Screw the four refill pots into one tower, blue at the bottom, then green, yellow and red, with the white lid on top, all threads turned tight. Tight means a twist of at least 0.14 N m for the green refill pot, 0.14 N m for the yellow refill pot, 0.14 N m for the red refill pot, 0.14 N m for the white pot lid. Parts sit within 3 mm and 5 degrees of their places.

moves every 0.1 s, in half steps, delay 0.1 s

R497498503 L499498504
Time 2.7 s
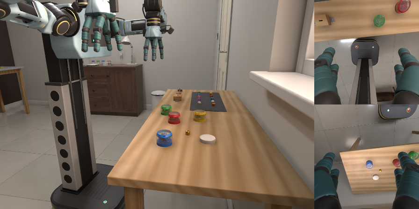C516 R461502405500600500529500596112t519434631i519566631m481566631r481434631e388469395 L496514489500600500471500404112t519566631i519434631m481434631r481566631e501472565

B501497499
B504490496
L498500500 B509480491
B514470486
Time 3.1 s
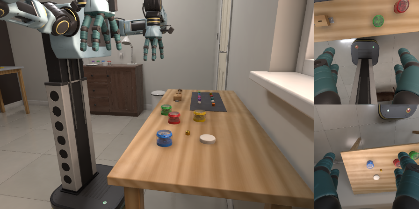C516 R459501402500600500530500595112t519434631i519566631m481566631r481434631e387470391 L496514486500600500470500405112t519566631i519434631m481434631r481566631e501472559

R500504492 B518460482
B520452480
B523446477
B525442475
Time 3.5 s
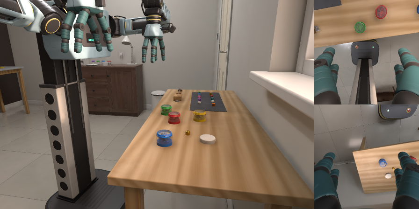C516 R455502378500600500535500594112t519434631i519566631m481566631r481434631e382469372 L496514459500600500465500406112t519566631i519434631m481434631r481566631e505473533

B526439473
B525438473
B525440474
B524443476
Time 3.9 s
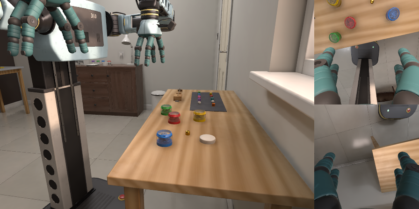C516 R446502346500600500542500591112t519434631i519566631m481566631r481434631e373470347 L493514424500600500458500409112t519566631i519434631m481434631r481566631e508472498

R499496506 B522448478
B519455480
B516464484
B512473488
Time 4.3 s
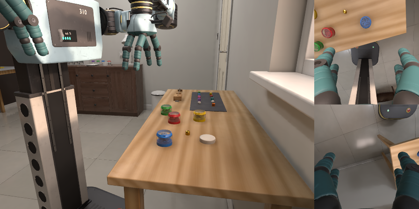C516 R438502323500600500547500588112t519434631i519566631m481566631r481434631e365469328 L489514398500600501453501412112t519566631i519434631m481434631r481566631e509472472

L500498508 B507483493
hold
hold
hold
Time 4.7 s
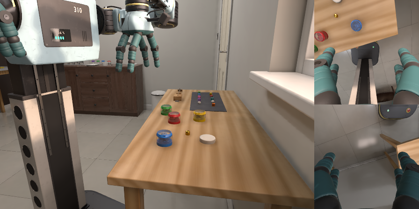C516 R435502319500600500548500587112t519434631i519566631m481566631r481434631e363469324 L488514393500600500451500413112t519566631i519434631m481434631r481566631e509472466

hold
hold
hold
hold
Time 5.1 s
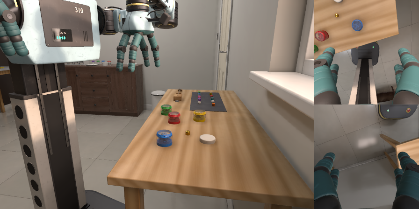C516 R436502318500600500548500587112t519434631i519566631m481566631r481434631e363469324 L488514393500600500451500413112t519566631i519434631m481434631r481566631e508472466

hold
hold
hold
hold
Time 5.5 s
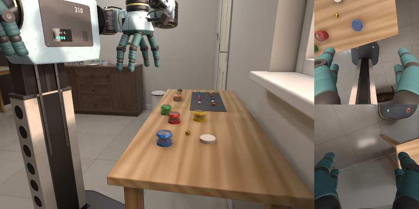C516 R436502319500600500548500587112t519434631i519566631m481566631r481434631e363469324 L488514393500600500451500413112t519566631i519434631m481434631r481566631e508472466

R501500504 L499500504500498500500t500499500i500501500m500501500r500499500
R515510522506508501500 L502502517500490500500t500488500i500512500m500512500r500488500
R536522547516516502500 L508506537500480500500
R561538576526526504500 L515512559500464500500t500489500i500511500m500511500r500489500
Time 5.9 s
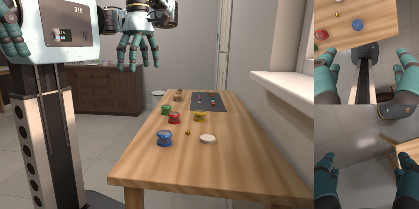C516 R438503321500600503551498586112t519434631i519566631m481566631r481434631e364468324 L488514395500600500455500411099t519557631i519442632m481442632r481558632e509473468

R579550594534534504500 L519516576500450500500t500489500i500511500m500511500r500489500
R587558604540538505500 L521520585500442500500t500489500i500511500m500511500r500489500
R588562607542542504500 L521524589500438500500t500490500i500511500m500511500r500489500
R585562604544542504500 L521526589500436500500t500494500i500511500m500511500r500489500
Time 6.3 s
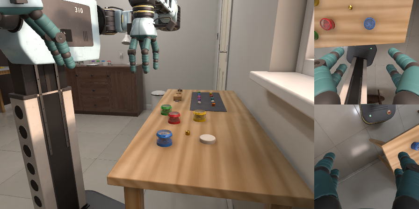C516 R451512336499597522567484573112t519434631i519566631m481566631r481434631e375462322 L492518407500600500483500401074t519544631i519454631m481454631r481546631e512475480

R581560601544544504500 L521526587500436500500t500498500i500503500m500503500r500497500
R578560596544544504500 L521528587502436500500t500491499i500512499m500512499r500488499
R577560594544544504500 L521528587502438500500t500500499i500499500m500499500r500501500
R572560588545544502500 L521530587502438500500t500501500
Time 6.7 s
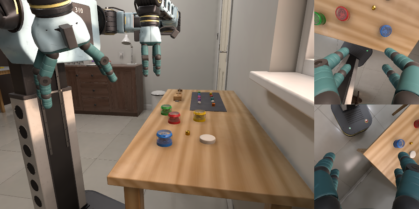C516 R464522352504589545582472549112t519434631i519566631m481566631r481434631e387462321 L495522421500600500519500402059t519538631i519463631m481463631r481537631e513477495

R569558584543544502500 L521532587500438500500i500495500m500495500r500505500
R564556578542544504500 L519534586500436500500
R561556574542544504500 L520534585502436500500
R558556571544544504500 L520536585502438500500
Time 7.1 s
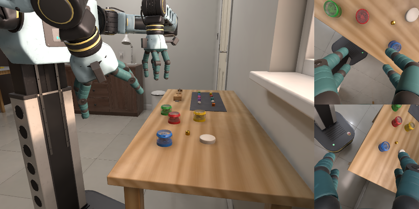C516 R476531366514577562592466521112t519434631i519566631m481566631r481434631e395466320 L499528435500600499552499415067t519542631i519458631m481458631r481542631e511480510

R555556566544544504500e540540503 L520538583502438500500
R550556561544544504500e532546503 L518540582500438500500e460506583
R546554558542544504500 L518542580500438500500e457504578
R541554553542544504500 L519544578500438500500e454498574
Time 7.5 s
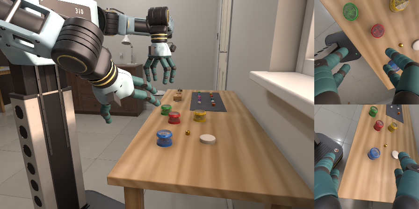C516 R485539376529561574594467491112t519434631i519566631m481566631r481434631e401473321 L503534448500600499578499438068t519542631i519458631m481458631r481542631e505481524

R538554548542544504500 L517548576502438500500
R535552545542544504500 L518552574500438500500
R532552540542544504500 L516556571500436500500
R528550537542544506500 L517560570500436500500
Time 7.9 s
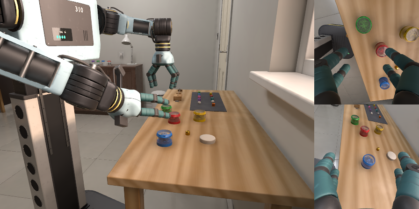C516 R491548384545544578589475462112t519434631i519566631m481566631r481434631e403485322 L506542460500600499595500468068t519542631i519458631m481458631r481542631e497481536

R525550533542544506500 L514564565502436500500
R522548528542544506500 L512570556502438500500
R517546524542544504500 L508574545500440500500
R513540515536538504500 L505566530500448498500
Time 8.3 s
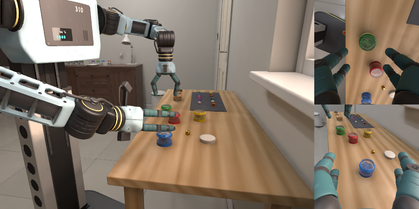C516 R496555389562528574578490438112t519434631i519566631m481566631r481434631e400500325 L508554469500600500600500503068t519542631i519458631m481458631r481542631e491481542

R508532510530532503500 L502554517500458498500
R503520505 L500532508500474498500
L500516502
L498504500500496500500
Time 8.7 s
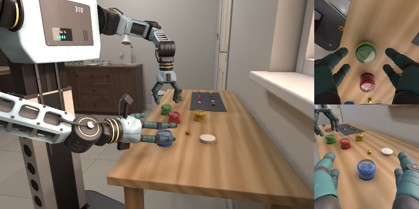C516 R498559390571519568569500428112t519434631i519566631m481566631r481434631e397509329 L509561471500600500598500522068t519542631i519458631m481458631r481542631e490482542

L498500500
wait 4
R498496502
L496498499
hold
